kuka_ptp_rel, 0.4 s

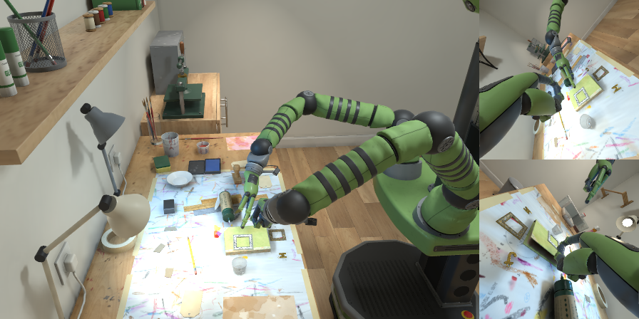R joints 19 73 61 84 -74 26 -34, 748 90 36, 40 18 -90, 10 97 24, 0, tips 35 92 109, 30 119 144, 5 30 68. L joints 7 33 -16 76 44 67 -133, 723 356 175, 39 -11 -91, -5 99 -14, 0, tips 35 -91 108, 30 -119 143, 5 -30 68. Torso joints 331. Camera 791 1173 906, -3 -86 -51, -100 5 -1

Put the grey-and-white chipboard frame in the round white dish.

R: PTP_REL {A1 0.00, A2 -0.05, A3 0.03, A4 0.02, A5 0.02, A6 0.03, A7 0.02}
L: PTP_REL {A1 5.37, A2 3.93, A3 4.19, A4 -1.83, A5 2.17, A6 -0.15, A7 -2.29}
